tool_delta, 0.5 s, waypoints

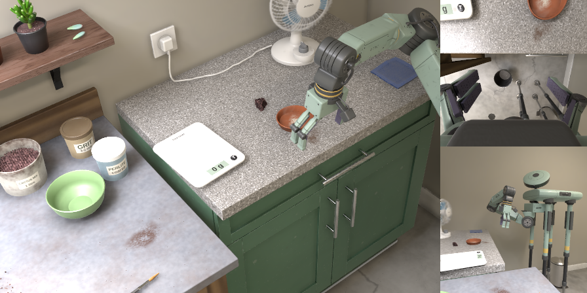R 162 955 1112, -10 98 14, 82 0 57, 120. Camera 1089, -6 66 75, 100 8 0

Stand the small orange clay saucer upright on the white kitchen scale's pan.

R667579567500513499500
